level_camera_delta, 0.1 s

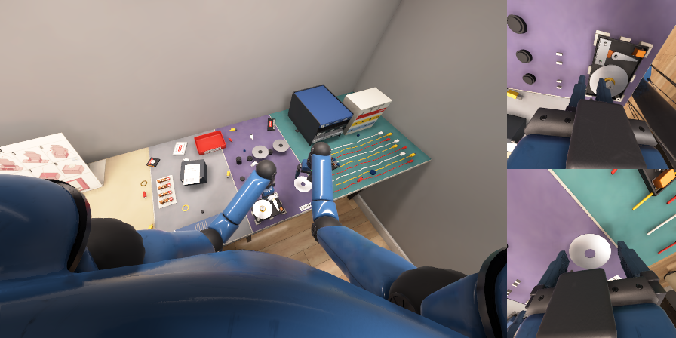R 279 780 433, 0 100 0, 98 0 -19, 94. L 46 751 323, 0 100 0, 39 0 -92, 23. Base. Camera 821, 0 85 53, 100 0 0

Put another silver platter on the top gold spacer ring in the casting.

R494515508501500500500 L446498491500496500523 B500500500
